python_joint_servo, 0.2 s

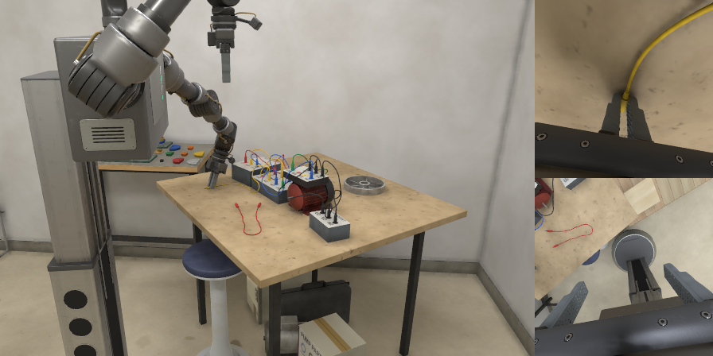R joints 139 -4 -87 109 -69 45 -147, 311 54 583, 0 0 -100, 0 -100 0, 110. L joints 46 55 -130 26 -37 50 -66, 231 724 15, -30 -16 -94, 46 -89 0, 10. Torso joints 906. Base. Camera 303 -1135 709, 10 94 -34, 99 -10 0
right.servo_j([2.418, -0.073, -1.512, 1.898, -1.204, 0.778, -2.564])
right.gripper.move(0.110)
left.servo_j([0.797, 0.964, -2.266, 0.462, -0.650, 0.871, -1.159])
left.gripper.move(0.010)
torso.move(0.906)
base.move(0.000, 0.000, 0.000)

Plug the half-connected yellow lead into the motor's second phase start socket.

right.servo_j([2.417, -0.073, -1.511, 1.900, -1.203, 0.777, -2.561])
left.servo_j([0.892, 1.053, -2.218, 0.628, -0.739, 0.739, -1.217])
left.gripper.move(0.000)
